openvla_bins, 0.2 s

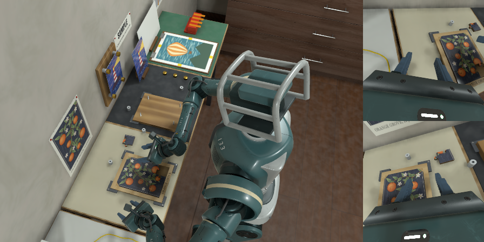R -176 147 1506, -76 19 62, 25 -79 56, 58. L -220 355 1352, -59 -6 81, 66 -61 44, 58. Base. Camera 1391, 2 -56 -83

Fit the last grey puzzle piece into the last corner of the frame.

109 100 151 129 128 126 135 128 128 128 128 128 128 135 128 128 128
